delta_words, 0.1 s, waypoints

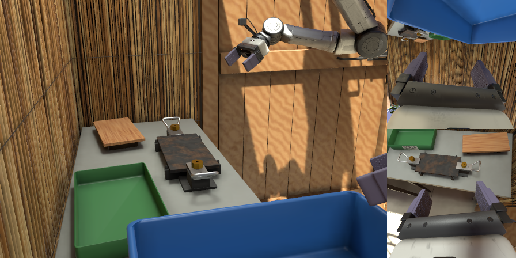R 151 169 1253, -72 57 -38, -51 -6 86, 94. L 249 220 448, -72 55 42, -56 -11 -82, 94. Base. Camera 1265, -1 31 95, 100 2 0

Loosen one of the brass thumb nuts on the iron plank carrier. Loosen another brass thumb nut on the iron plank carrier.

R left 19 down 11 near 4 tipaway 2 tipright 4 close 39 L left 19 down 8 away 39 tipnear 17 cw 26 tipright 1 close 44 B500500500
